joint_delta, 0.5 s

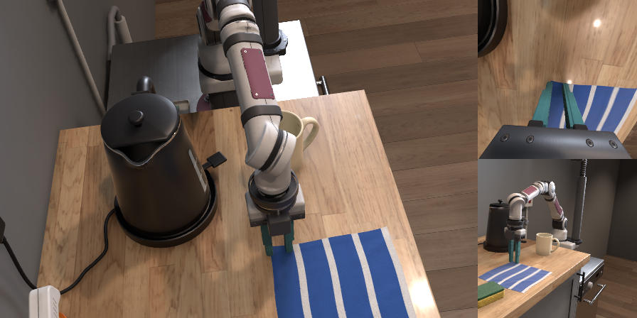R joints -6 40 67 -25 87 -22, 490 53 14, 0 0 -100, -4 100 0, 20. Camera 958 22 816, -64 -2 -77, 9 99 -10

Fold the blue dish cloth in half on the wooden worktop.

R499502504503492503498
